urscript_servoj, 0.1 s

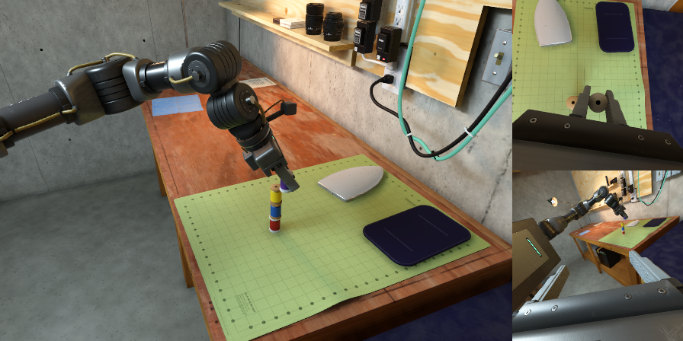R joints 65 43 -48 102 -49 45 -108, 488 -101 1160, -25 96 -10, 96 24 -11, 110. L joints 108 73 -94 78 -77 -18 -55, 563 685 1070, 45 31 -84, 56 -83 -1, 26. Torso joints 730. Camera 768 69 1489, -36 78 -52, 91 41 -2
servoj([1.1390, 0.7548, -0.8376, 1.7868, -0.8599, 0.7935, -1.8872]) # right
rq_move(0) # right
servoj([1.8820, 1.2686, -1.6392, 1.3592, -1.3512, -0.3123, -0.9653]) # left
rq_move(194) # left
set_torso([0.730])

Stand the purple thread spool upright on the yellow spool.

servoj([1.1391, 0.7548, -0.8380, 1.7858, -0.8601, 0.7941, -1.8878]) # right
servoj([1.8857, 1.3428, -1.6295, 1.3808, -1.3465, -0.3060, -1.0219]) # left
rq_move(255) # left
